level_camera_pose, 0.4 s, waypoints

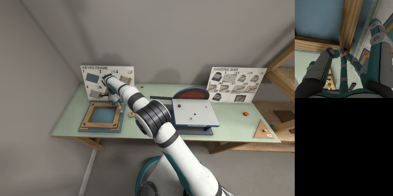R -233 672 449, 0 100 0, 72 0 70, 8, tips 0 -12 147, 93 -30 143, 7 10 147, -7 9 147, -93 -30 143. Base. Camera 734, 0 80 60, 100 0 0
R442668362500600500572500570008t500500500i500500500m500500500r500500500l500500500 B500500500

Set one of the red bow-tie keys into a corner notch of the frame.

R441669362500600500572500570000t501507496i501500500m497494497r500496498
